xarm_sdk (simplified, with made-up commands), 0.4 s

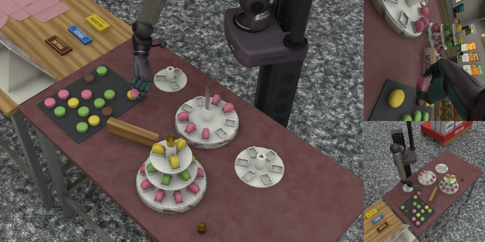R 534 121 81, 48 14 -87, -27 96 0, 22, tips 15 20 124, 15 72 125, 6 43 66, -10 40 58, -21 40 53. Base. Camera 665 1454 1439, -15 -64 -75, -98 22 1
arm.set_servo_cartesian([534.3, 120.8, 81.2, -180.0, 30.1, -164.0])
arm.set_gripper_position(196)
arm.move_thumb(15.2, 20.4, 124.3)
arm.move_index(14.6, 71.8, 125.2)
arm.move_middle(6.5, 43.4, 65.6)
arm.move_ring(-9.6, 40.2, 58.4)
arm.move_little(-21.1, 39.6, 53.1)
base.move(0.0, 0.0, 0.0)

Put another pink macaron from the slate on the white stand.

arm.set_servo_cartesian([464.1, 140.1, 91.0, -180.0, 9.4, -168.0])
arm.set_gripper_position(66)
arm.move_thumb(15.9, 32.7, 121.5)
arm.move_index(16.6, 59.8, 122.5)
arm.move_middle(6.5, 44.4, 63.0)
arm.move_ring(-9.7, 40.8, 57.2)
arm.move_little(-21.1, 40.7, 51.4)
base.move(0.1, -0.1, 0.0)
